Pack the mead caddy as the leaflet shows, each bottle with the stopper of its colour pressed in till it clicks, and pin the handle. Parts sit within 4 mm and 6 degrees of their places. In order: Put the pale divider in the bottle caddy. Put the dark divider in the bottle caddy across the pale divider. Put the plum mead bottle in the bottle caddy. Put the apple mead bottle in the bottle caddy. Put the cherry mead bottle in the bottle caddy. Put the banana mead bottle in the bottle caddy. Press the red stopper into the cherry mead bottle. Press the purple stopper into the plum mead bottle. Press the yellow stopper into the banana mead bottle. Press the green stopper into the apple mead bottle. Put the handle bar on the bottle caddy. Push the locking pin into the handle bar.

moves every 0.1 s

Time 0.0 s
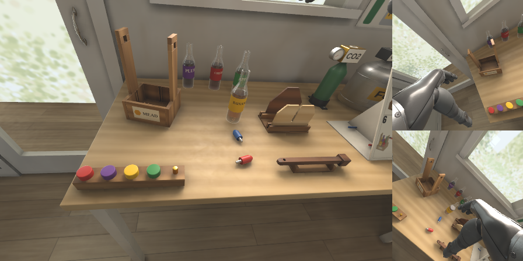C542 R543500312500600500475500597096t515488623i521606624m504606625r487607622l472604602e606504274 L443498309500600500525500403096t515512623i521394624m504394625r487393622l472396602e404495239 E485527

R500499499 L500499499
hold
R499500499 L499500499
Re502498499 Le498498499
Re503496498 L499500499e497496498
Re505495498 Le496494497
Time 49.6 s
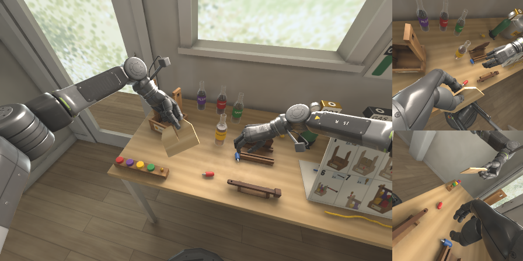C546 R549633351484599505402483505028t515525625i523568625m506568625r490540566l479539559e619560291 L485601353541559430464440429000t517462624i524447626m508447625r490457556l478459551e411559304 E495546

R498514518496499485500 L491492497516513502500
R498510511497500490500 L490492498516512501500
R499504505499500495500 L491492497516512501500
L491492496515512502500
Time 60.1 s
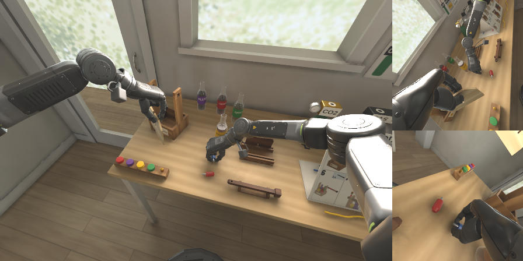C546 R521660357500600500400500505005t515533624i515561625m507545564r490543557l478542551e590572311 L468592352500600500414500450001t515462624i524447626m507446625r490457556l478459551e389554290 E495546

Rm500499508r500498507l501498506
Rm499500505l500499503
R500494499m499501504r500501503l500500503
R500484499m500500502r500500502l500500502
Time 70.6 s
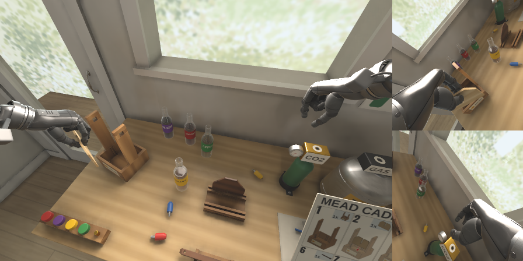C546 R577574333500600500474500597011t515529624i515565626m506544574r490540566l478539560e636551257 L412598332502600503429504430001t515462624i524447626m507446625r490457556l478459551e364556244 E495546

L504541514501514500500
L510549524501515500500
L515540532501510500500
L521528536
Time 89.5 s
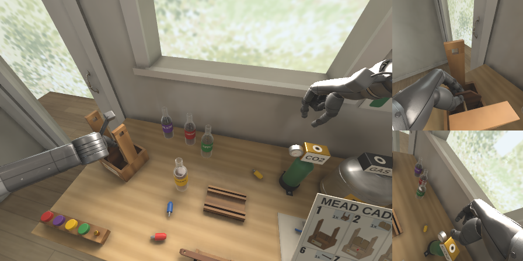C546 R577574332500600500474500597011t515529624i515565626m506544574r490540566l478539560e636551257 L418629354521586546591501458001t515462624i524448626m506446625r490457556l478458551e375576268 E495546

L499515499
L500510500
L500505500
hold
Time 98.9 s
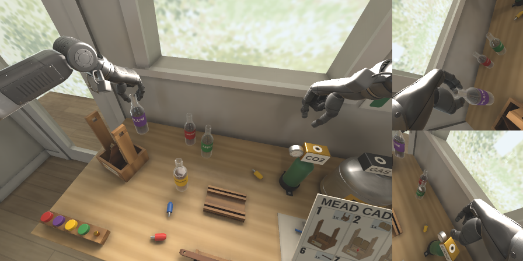C546 R577574332500600500474500597011t515529624i515565626m506544574r490540566l478539560e636551256 L441587374484596521421500439016t516468624i524435625m506439624r490457556l478458551e388552289 E495546

L460475459499505500500
L459481458500505500500
L458488457500506500500
L458493458499506500500e473501456
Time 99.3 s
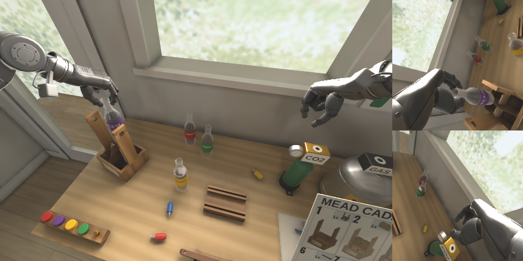C546 R577574332500600500474500597011t515529624i515565626m506544574r490540566l478539560e636551256 L425581358486596523416500446016t515468624i524436625m506439624r490457556l478458551e375552273 E495546

L458498460499506500500e476501456
L462500468499506500500e482502462
L480504494e495502490
L499505521499502499500e508502518
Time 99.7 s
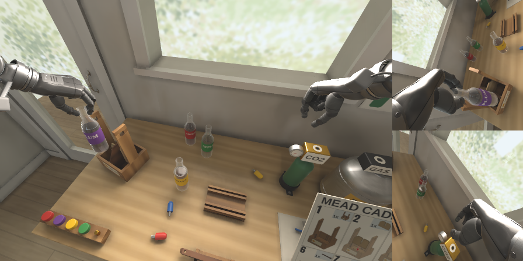C546 R577574333500600500474500597011t515529624i515565626m506544574r490540566l478539560e636551257 L413582351487596523413500451016t515468624i524436625m506439624r490457556l478458551e369552261 E495546

L511505535e514501531
L513505534500501500500e515500530
L511503526
L508501518
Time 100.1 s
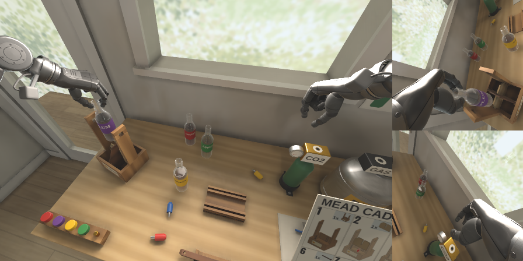C546 R577574332500600500474500597011t515529624i515565626m506544574r490540566l478539560e636551256 L417585363488597522412500452016t515468624i524436625m506439624r490457556l478458551e374553271 E495546

L505499512
L503498507
L502498504
hold
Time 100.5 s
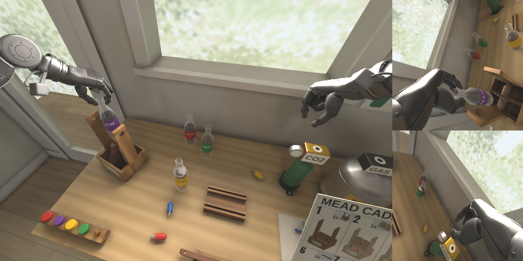C546 R577574332500600500474500597011t515529624i515565626m506544574r490540566l478539560e636551256 L419585367488597523412500452016t515468624i524436625m506439624r490457556l478458551e377553276 E495546

L500498499
hold
hold
hold
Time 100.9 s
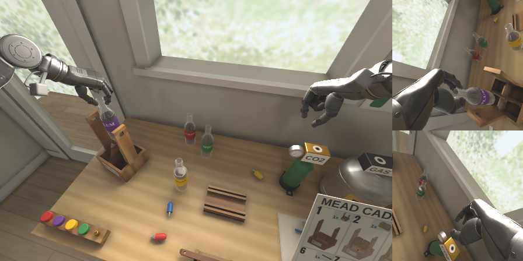C546 R577574332500600500474500597011t515529624i515565626m506544574r490540566l478539560e636551256 L419585366488597523412500452016t515468624i524436625m506439624r490457556l478458551e376553275 E495546

hold
L499506500
L498514501
L499521500
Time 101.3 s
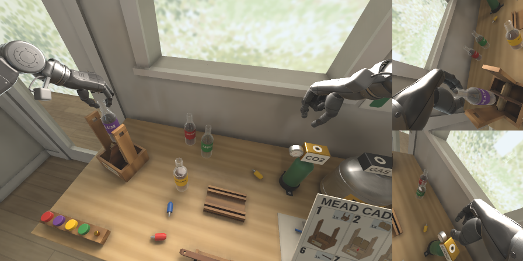C546 R577574332500600500474500597011t515529624i515565626m506544574r490540566l478539560e636551256 L418588367488597523412500452016t515468624i524436625m506439624r490457556l478458551e376554275 E495546

L501523499
L503525497
L503525497
L502525497
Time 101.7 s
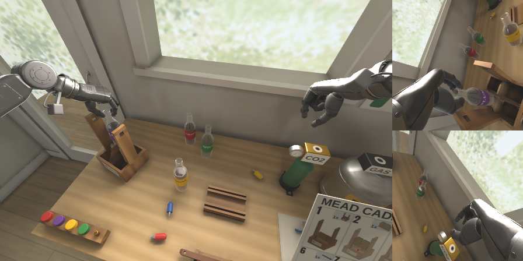C546 R577574332500600500474500597011t515529624i515565626m506544574r490540566l478539560e636551256 L419599367488597523412500452016t515468624i524436625m506439624r490457556l478458551e376559274 E495546

L501524498
L500519498e500504500
L500514498
L499514498
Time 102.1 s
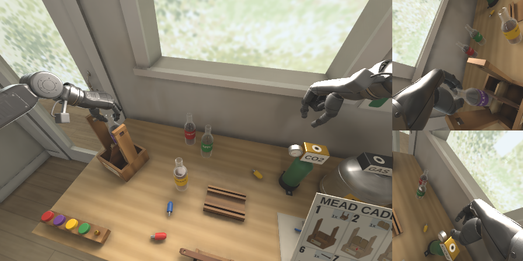C546 R577574333500600500474500597011t515529624i515565626m506544574r490540566l478539560e636551257 L419605367488596524412501452015t513469624i524437625m506441623r490457556l478458551e375561275 E495546

L498513500498500501500
hold
Lt505481494i498510497m500504499
L499510500
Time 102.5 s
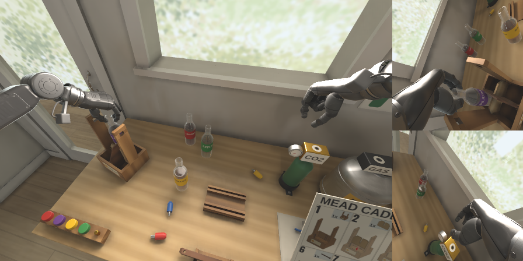C546 R577574333500600500474500597011t515529624i515565626m506544574r490540566l478539560e636551257 L419605367488596524413501452015t513469624i524437624m506442623r490457556l478458551e376561275 E495546

L499507499
L499502499499500500500
L499497500t506480494
L500493500500500500500
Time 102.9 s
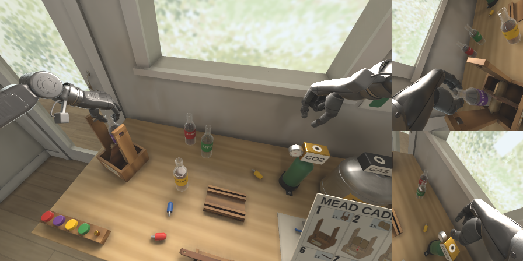C546 R577574333500600500474500597011t515529624i515565626m506544574r490540566l478539560e636551256 L419605366488596523412500452015t514469624i524436625m506441623r490457556l478458551e376560274 E495546

L500491499
Li498513496
hold
hold
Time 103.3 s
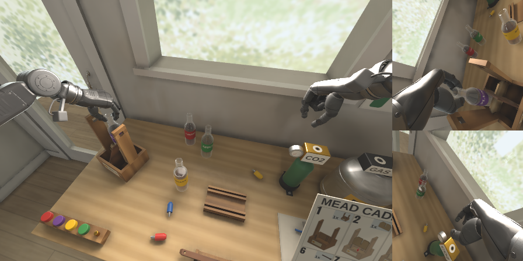C546 R577574332500600500474500597011t515529624i515565626m506544574r490540566l478539560e636551256 L419603366488596524413501452015t516468624i524435625m506441624r490457556l478458551e376560274 E495546

hold
hold
Lt502482494
hold
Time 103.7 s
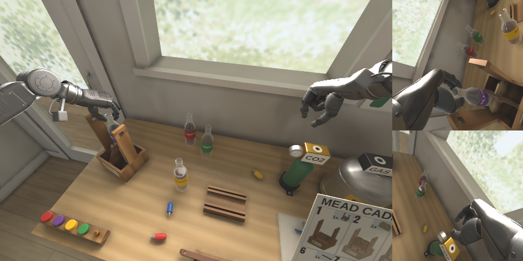C546 R577574332500600500474500597011t515529624i515565626m506544574r490540566l478539560e636551256 L419603366488596524413501452015t516468624i524435625m506441624r490457556l478458551e376560274 E495546

hold
hold
hold
L501497499
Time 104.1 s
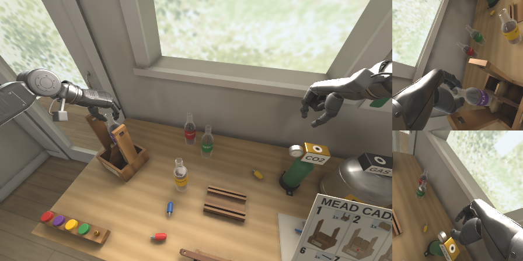C546 R577574332500600500474500597011t515529624i515565626m506544574r490540566l478539560e636551256 L419603366488596524413501452015t516468624i524435625m506441624r490457556l478458551e376560274 E495546

hold
hold
hold
L499500500
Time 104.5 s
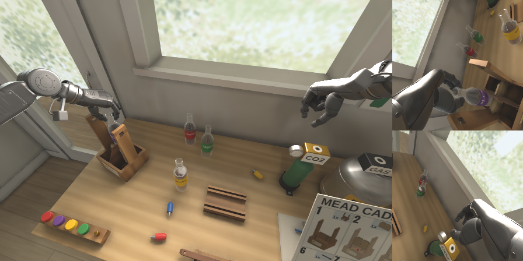C546 R577574332500600500474500597011t515529624i515565626m506544574r490540566l478539560e636551256 L420603366488596524412501452015t516468624i524435625m506441624r490457556l478458551e376560274 E495546

L498503500499500500500
L499507499
L501509498
L502510498
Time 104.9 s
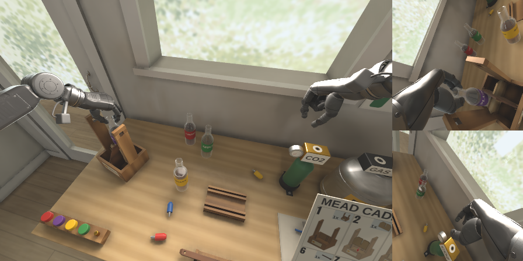C546 R577574332500600500474500597011t515529624i515565626m506544574r490540566l478539560e636551256 L420606366488597523412500452015t516468624i524435625m506441624r490457556l478458551e376561274 E495546

L502508498t501482494i498515495
L501505497
hold
hold
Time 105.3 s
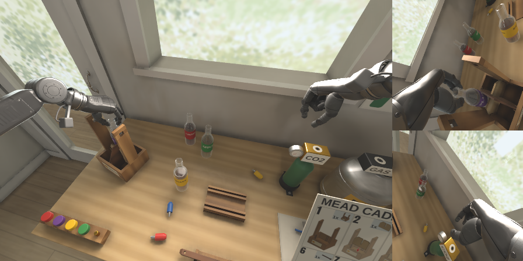C546 R577574332500600500474500597011t515529624i515565626m506544574r490540566l478539560e636551256 L420609366488597523412500452015t515468624i524436625m506441624r490457556l478458551e376562274 E495546

hold
L500502499
L499506499
L499509499
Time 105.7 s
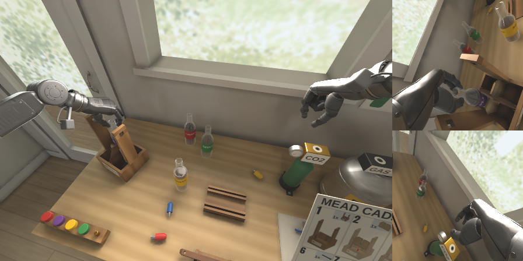C546 R577574332500600500474500597011t515529624i515565626m506544574r490540566l478539560e636551256 L420611366488597523413500452015t514468624i524436625m506441624r490457556l478458551e376563274 E495546

L499508499
L499508499
L499508499
L499508499
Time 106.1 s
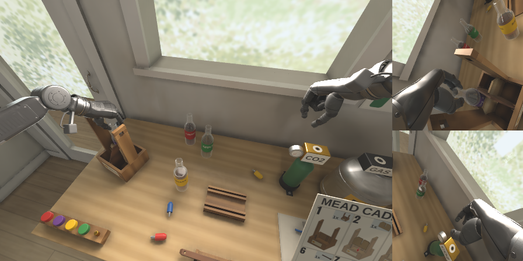C546 R577574332500600500474500597011t515529624i515565626m506544574r490540566l478539560e636551256 L419615366488597523413500452015t514468624i524436625m506441624r490457556l478458551e376565274 E495546

L500508498
L500508498
L500506499
L500503499t504482494i497514495
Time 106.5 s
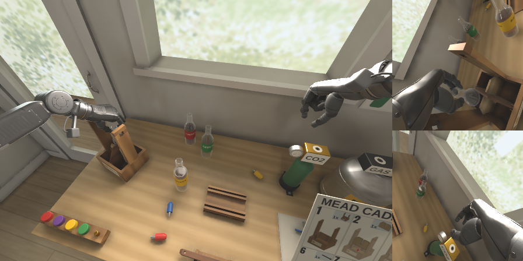C546 R577574332500600500474500597011t515529624i515565626m506544574r490540566l478539560e636551256 L419619366488597523413500452015t514468624i524436625m506441624r490457556l478458551e377566274 E495546

hold
hold
hold
L500496499
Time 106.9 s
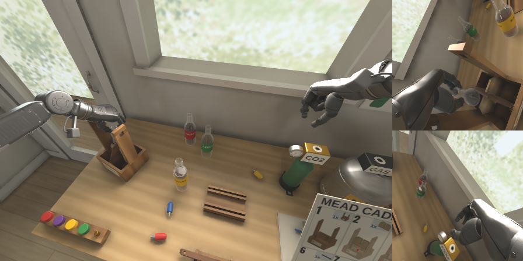C546 R577574333500600500474500597011t515529624i515565626m506544574r490540566l478539560e636551256 L419619366487597523413500452015t515468624i524436625m506441624r490457556l478458551e377566274 E495546

L500493499
L501493499e499495500
Le499495500
L501496498
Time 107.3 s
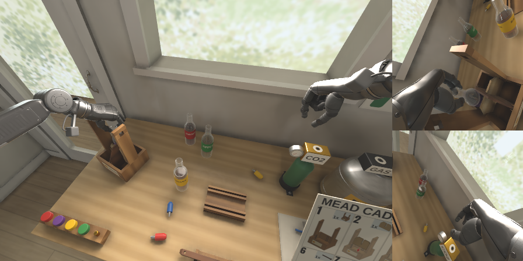C546 R577574332500600500474500597011t515529624i515565626m506544574r490540566l478539560e636551256 L419618366487597523413500452015t515468624i524436625m506441624r490457556l478458551e376565274 E495546

L501497497
hold
hold
L501498497
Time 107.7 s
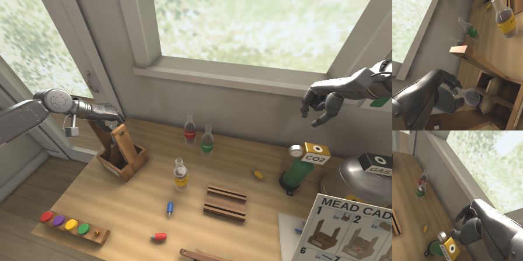C546 R577574332500600500474500597011t515529624i515565626m506544574r490540566l478539560e636551256 L419618366487597523413500452015t515468624i523436625m506441624r490457556l478458551e376565273 E495546

L501499497
L501501498
L501503498
L501503498
